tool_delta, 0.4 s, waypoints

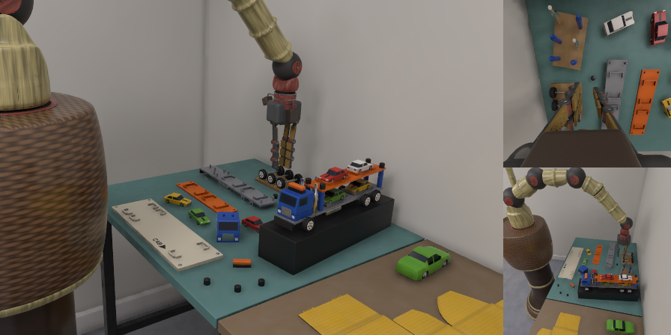R 106 463 1399, 0 100 -1, -79 -1 -61, 26. Base. Camera 573, 1 33 94, 100 -4 0

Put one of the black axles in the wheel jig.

R470467528501500501500 B500500500
